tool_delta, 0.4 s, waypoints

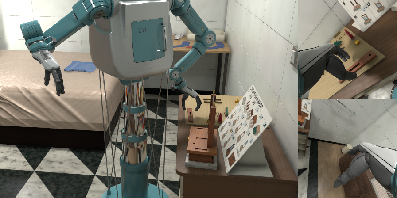R -349 437 1188, 0 100 1, 65 1 -76, 96, tips 15 -12 123, 21 106 124, 4 106 125. L 248 775 1783, 0 100 0, -100 0 7, 53, tips 15 -13 125, 24 -81 125, 6 -80 126. Base. Camera 832, 1 38 93, 100 -1 0

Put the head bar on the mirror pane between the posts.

R500500501500500500500t500500500i500500500 L501499511500500502492t500494500i500505500m500506500 B500500500
